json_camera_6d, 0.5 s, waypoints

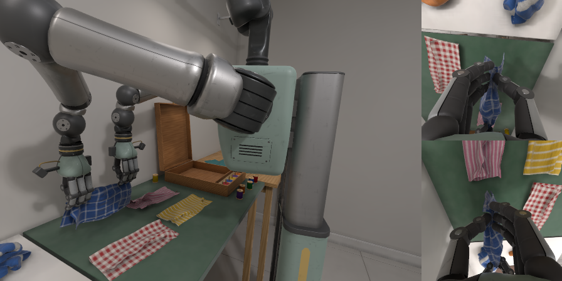R -326 146 772, -5 99 16, 89 12 -44, 0, tips 0 -9 145, 23 5 147, 0 8 146, -23 6 146. L -407 183 614, -5 99 17, -90 -11 43, 0, tips 0 10 144, 23 -5 146, 0 -8 145, -23 -3 146. Base. Camera 437, 5 -99 -16
{"right": {"position": [-0.326, 0.146, 0.772], "rotation": [0.450, -0.119, 0.885, 0.891, 0.118, -0.438], "gripper": 0.000, "thumb": [0.000, -0.009, 0.145], "index": [0.023, 0.005, 0.147], "middle": [0.000, 0.008, 0.146], "ring": [-0.023, 0.006, 0.146]}, "left": {"position": [-0.407, 0.183, 0.614], "rotation": [-0.443, 0.129, -0.887, -0.895, -0.114, 0.431], "gripper": 0.000, "thumb": [0.000, 0.010, 0.144], "index": [0.023, -0.005, 0.146], "middle": [0.000, -0.008, 0.145], "ring": [-0.023, -0.003, 0.146]}, "base": [0.000, 0.000, 0.000]}

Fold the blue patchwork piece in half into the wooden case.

{"right": {"position": [-0.326, 0.145, 0.771], "rotation": [0.450, -0.119, 0.885, 0.891, 0.119, -0.438], "gripper": 0.000, "thumb": [0.000, -0.006, 0.144], "index": [0.023, 0.005, 0.146], "middle": [0.000, 0.001, 0.143], "ring": [-0.023, 0.006, 0.146]}, "left": {"position": [-0.403, 0.169, 0.609], "rotation": [-0.443, 0.128, -0.887, -0.896, -0.111, 0.431], "gripper": 0.000, "thumb": [0.000, 0.006, 0.143], "index": [0.023, -0.004, 0.146], "middle": [0.000, -0.001, 0.142], "ring": [-0.023, -0.002, 0.146]}, "base": [0.000, 0.000, 0.000]}
